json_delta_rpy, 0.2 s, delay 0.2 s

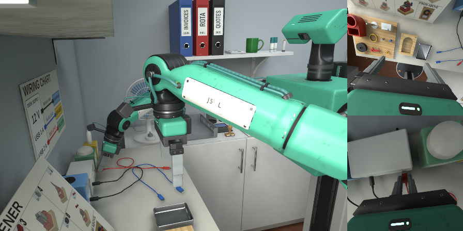R 817 -231 46, 43 1 -90, -1 -100 -2, 15. L 622 213 257, 0 0 -100, 0 -100 0, 110. Base. Camera 720 684 523, -21 -93 -29, -97 23 -3

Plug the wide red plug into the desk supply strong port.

{"right": {"position": {"x": 5.3, "y": -0.4, "z": 0.1}, "grip": 0.00}, "base": {"forward": -0.3, "left": 0.0, "turn_left": 0.0}}
